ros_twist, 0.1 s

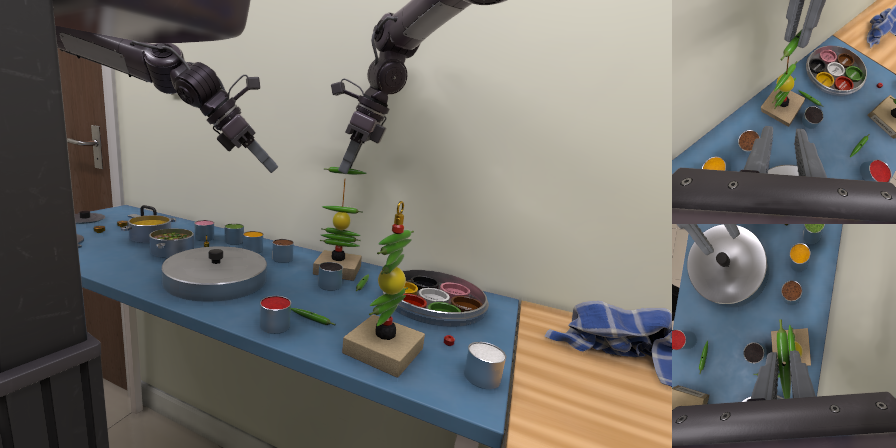R 504 -13 1072, -14 31 -94, 92 39 0, 13. L 385 101 1068, 53 -45 -72, -65 -76 0, 25. Base. Camera -233 -510 1188, 79 55 -27, 59 -81 7

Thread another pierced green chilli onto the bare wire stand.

right_twist: {linear: {x: 0.013, y: 0.012, z: -0.014}, angular: {x: 0.00, y: 0.00, z: 0.00}}
right_gripper: {position: 0.010}
left_twist: {linear: {x: 0.000, y: 0.000, z: 0.000}, angular: {x: 0.00, y: 0.00, z: 0.00}}
left_gripper: {position: 0.025}
cmd_vel: {linear: {x: 0.000, y: 0.000}, angular: {z: 0.00}}
